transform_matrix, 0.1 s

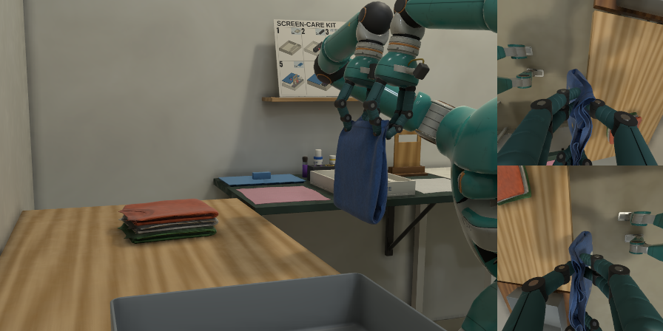R 433 -65 273, 21 3 -98, -98 -1 -21, 2, tips 0 -12 146, 12 6 148, -12 8 148. L 435 61 275, 21 -3 -98, 98 1 21, 1, tips 0 11 146, 12 -7 149, -12 -6 148. Base. Camera 1006 1012 357, -29 -95 -14, -96 30 0
right matrix: 0.013 -0.977 0.213 0.433 -1.000 -0.007 0.031 -0.065 -0.028 -0.213 -0.977 0.273; gripper: 0.002; thumb: 0.000 -0.012 0.146; index: 0.012 0.006 0.148; middle: -0.012 0.008 0.148
left matrix: -0.006 0.977 0.214 0.435 0.999 0.013 -0.034 0.061 -0.036 0.214 -0.976 0.275; gripper: 0.001; thumb: 0.000 0.011 0.146; index: 0.012 -0.007 0.149; middle: -0.012 -0.006 0.148
base: 0.000 0.000 0.000

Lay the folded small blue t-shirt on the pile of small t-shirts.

right matrix: 0.014 -0.977 0.212 0.433 -0.999 -0.007 0.031 -0.066 -0.029 -0.212 -0.977 0.273; gripper: 0.000; thumb: 0.000 0.007 0.137; index: 0.012 -0.010 0.140; middle: -0.012 -0.007 0.140
left matrix: -0.006 0.977 0.213 0.435 0.999 0.013 -0.033 0.060 -0.035 0.212 -0.977 0.275; gripper: 0.000; thumb: 0.000 -0.008 0.137; index: 0.012 0.011 0.140; middle: -0.012 0.008 0.140
base: 0.042 -0.024 -0.006
